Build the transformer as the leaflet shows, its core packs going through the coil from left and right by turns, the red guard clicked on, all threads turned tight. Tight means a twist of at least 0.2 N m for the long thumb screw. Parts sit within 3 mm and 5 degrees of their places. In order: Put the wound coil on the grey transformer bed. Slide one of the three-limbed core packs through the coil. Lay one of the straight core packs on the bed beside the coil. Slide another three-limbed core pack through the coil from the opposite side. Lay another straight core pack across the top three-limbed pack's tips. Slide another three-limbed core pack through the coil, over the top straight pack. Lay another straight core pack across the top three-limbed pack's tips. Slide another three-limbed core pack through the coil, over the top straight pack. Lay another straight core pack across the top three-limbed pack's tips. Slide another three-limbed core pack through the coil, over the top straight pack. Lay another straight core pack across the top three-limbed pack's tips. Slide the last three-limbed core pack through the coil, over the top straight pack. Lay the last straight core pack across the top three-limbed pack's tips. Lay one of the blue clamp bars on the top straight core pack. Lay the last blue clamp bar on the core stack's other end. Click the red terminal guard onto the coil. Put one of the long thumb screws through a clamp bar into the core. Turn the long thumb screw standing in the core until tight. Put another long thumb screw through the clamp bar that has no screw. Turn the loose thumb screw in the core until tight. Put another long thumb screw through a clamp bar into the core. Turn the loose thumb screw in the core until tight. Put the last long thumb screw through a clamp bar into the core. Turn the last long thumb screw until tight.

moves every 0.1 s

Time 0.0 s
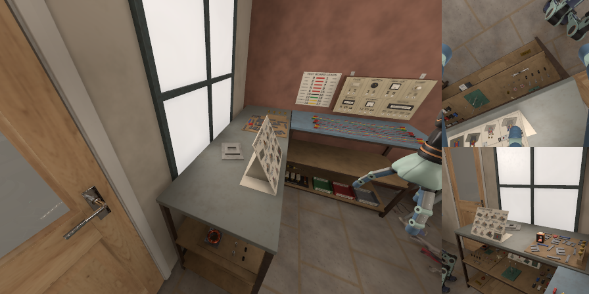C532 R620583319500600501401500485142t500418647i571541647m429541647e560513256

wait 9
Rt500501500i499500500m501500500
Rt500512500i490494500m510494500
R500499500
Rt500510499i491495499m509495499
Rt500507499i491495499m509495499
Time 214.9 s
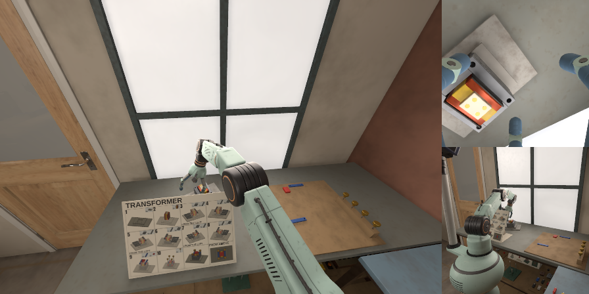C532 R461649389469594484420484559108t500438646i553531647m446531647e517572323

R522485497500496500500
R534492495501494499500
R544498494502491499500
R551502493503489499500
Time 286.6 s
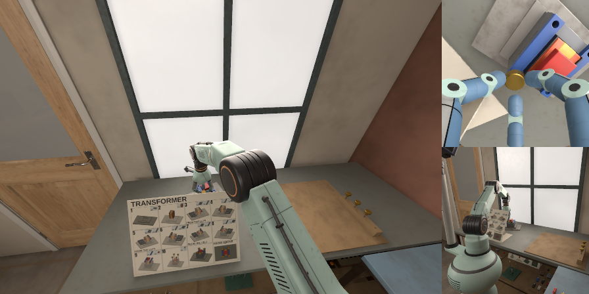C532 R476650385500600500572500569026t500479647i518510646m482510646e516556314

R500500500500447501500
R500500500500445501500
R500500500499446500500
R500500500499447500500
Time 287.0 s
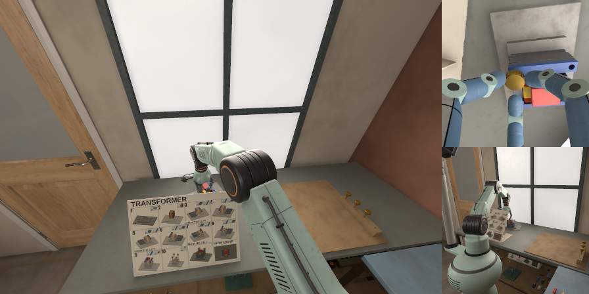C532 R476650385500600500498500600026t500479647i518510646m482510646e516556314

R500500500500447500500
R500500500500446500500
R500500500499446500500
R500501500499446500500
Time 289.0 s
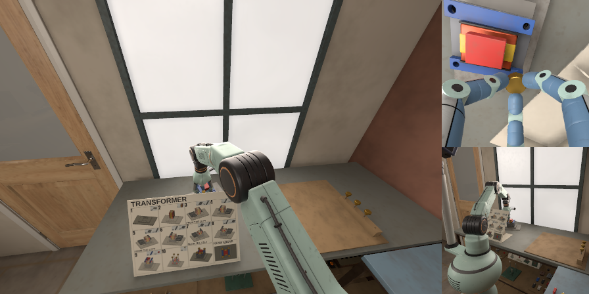C532 R476652385501600500523500403019t500483646i515509646m485509646e515557315

R500503500500544500500i493496497
R500503500501553500500m506495497
R500503500501554500500
R500503500500555500500
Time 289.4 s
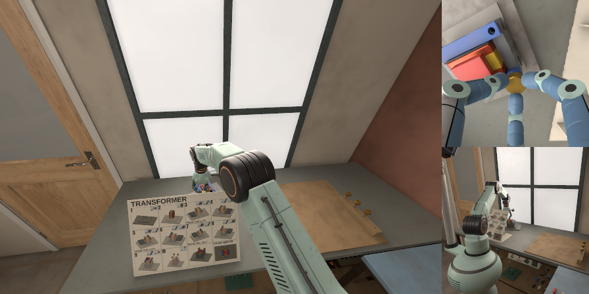C532 R476652385500600500461500408018t500483646i515508646m486509646e516557314

R500503501500555500500
R500503501500555500500
R500503500500555500500
R500503500500555500500
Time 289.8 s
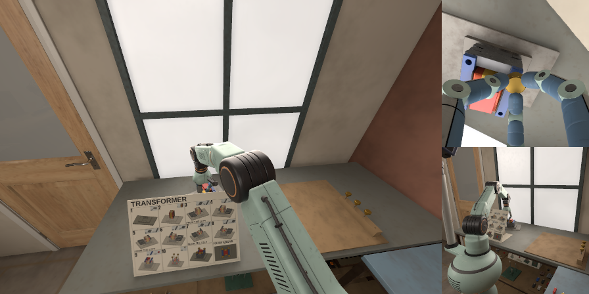C532 R476652385500600500403500476018t500483646i515508646m486509646e516557315

R500503501500555500500i492498497m505495498
R500503501500555500500
R500503500500554500500
R500503500500555499500
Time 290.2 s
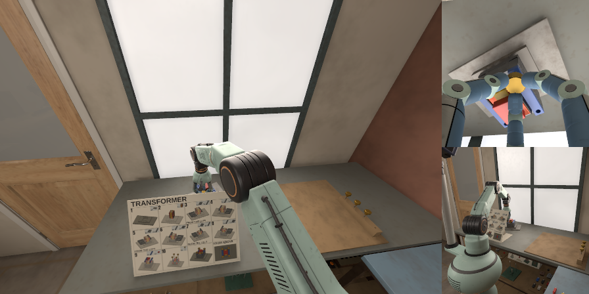C532 R476652385499600500416499555018t500483646i515508646m485508646e516557315

R500503501500555499500
R500503501500555500500
R500503501501555500500
R500503501501555500500
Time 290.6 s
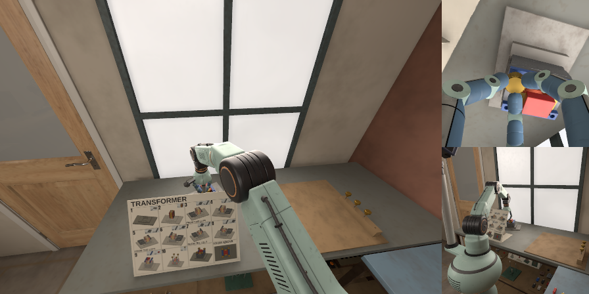C532 R476652385500600500483500599018t500483646i515508646m485508646e516557315

R500503500500555500500
R500503500500555500500
R500503501500554500500
R500503501500554500500
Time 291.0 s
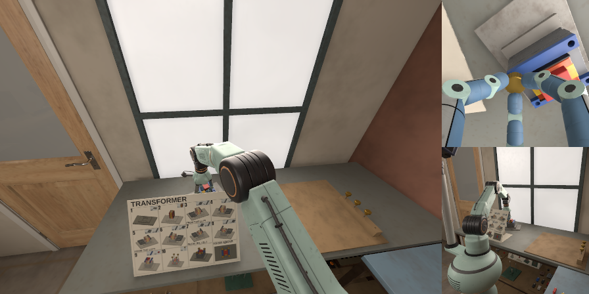C532 R476652385500600500561500579018t500483646i514508646m485508646e516557315

R500503500500555500500i493499498m507497497
R500503500501555499500
R500503501501555499500
R500503501500554500500
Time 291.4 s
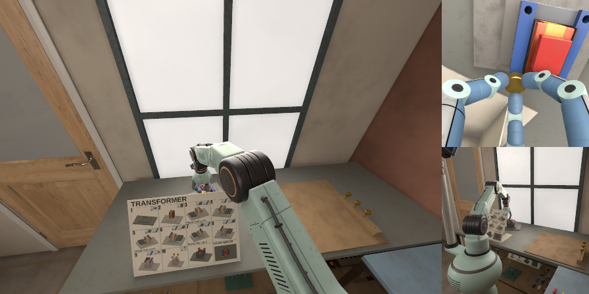C532 R476652385500600501600500509018t500483646i514508646m485508646e516557314

R500503501500555500500
R500503500500554500500
R500503500500552500500
R500503500500533499500
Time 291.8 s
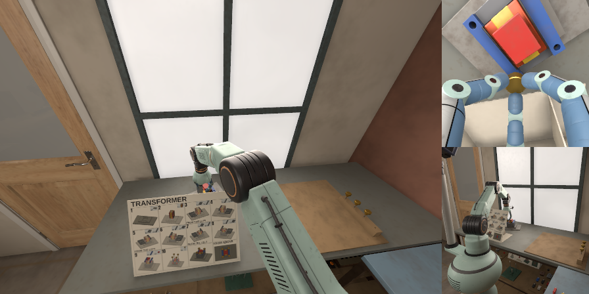C532 R476652385500600500576500435018t500483646i514509646m485509646e516557315

R500503500500512499500
hold
hold
R501499500t500502499i497499498m503498498
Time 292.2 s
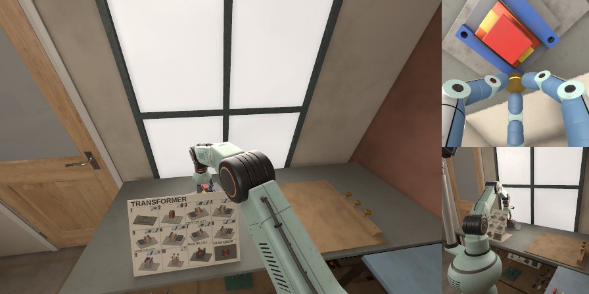C532 R476652385500600500569500428018t500483646i514509646m485509646e515557314

R501495500500497500500t500501500i499500500m501500500
R500495500500478500500t500497500i503501500m498502500
R500497500500457500500t500495500i505502501m495503501
R500499500499448500500t500496501i505502501
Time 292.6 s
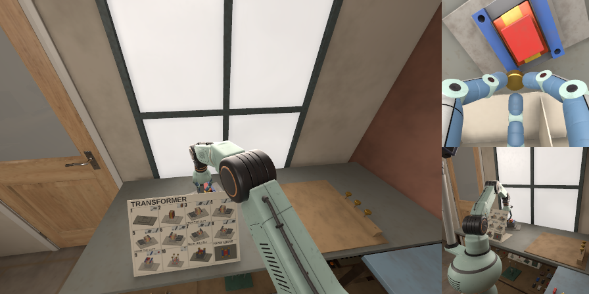C532 R476650384501600500593500464022t500480646i516510646m484510646e516556314

R500500500499446500500t500498501
R500501500500446501500
R500500500500447501500t500499500
R500500500499447500500
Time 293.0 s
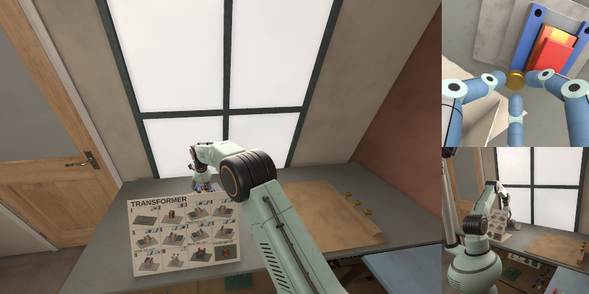C532 R476650384500600500590500544026t500479647i518510647m482511646e516556314

R500500500499447500500
R500500500500447500500
R500500500500446500500
R500500500499446500500
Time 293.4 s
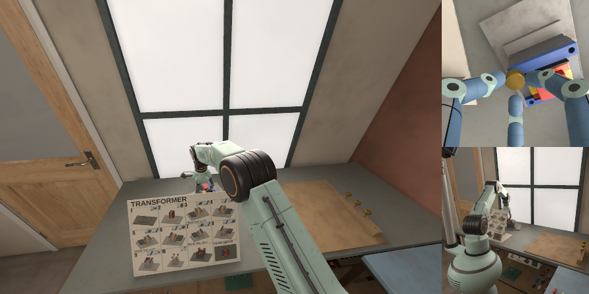C532 R476651384500600500529499596026t500479647i518510647m482511646e516556314

R500501500499446500500
R500500500499446501500
R500500500499447501500
R500500500500447500500
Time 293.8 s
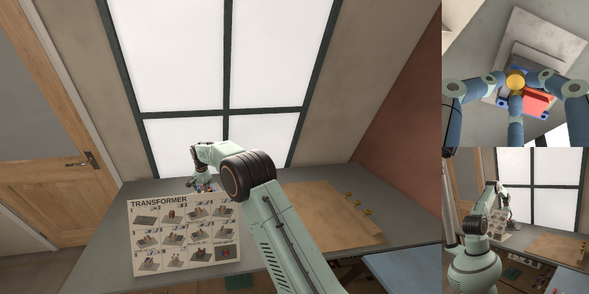C532 R476650384499600500459500591026t500479647i518510647m482511646e516556314

R500500500500446500500
R500500500500446500500
R500500500500446500500
R500500500499447500500
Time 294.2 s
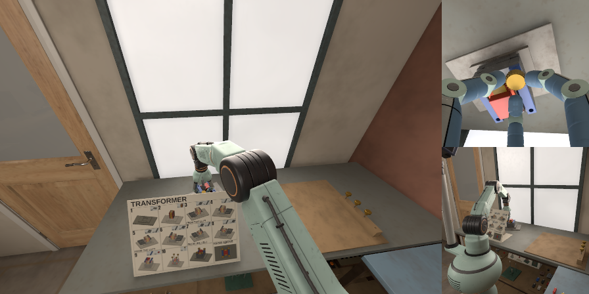C532 R476651384500600500405500532026t500479647i518510647m482511646e516556314

R500500500499446500500
R500501500500446500500
R500500500500447500500
R500500500500446500500t500504498i495497498m504497498
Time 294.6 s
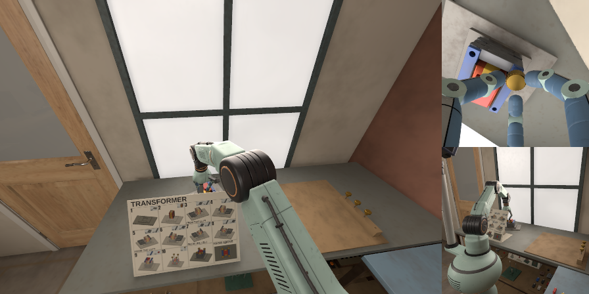C532 R476651385500600500418500443026t500479647i518510647m482511646e516556314

R500500500500447500500t500502500i498499500m502499500
R500500500499446500500t500504499i495497498m505497498
R500500500499446500500t500508497i490494495m510494495
R500500500500447500500t500501499i498499499m502499499
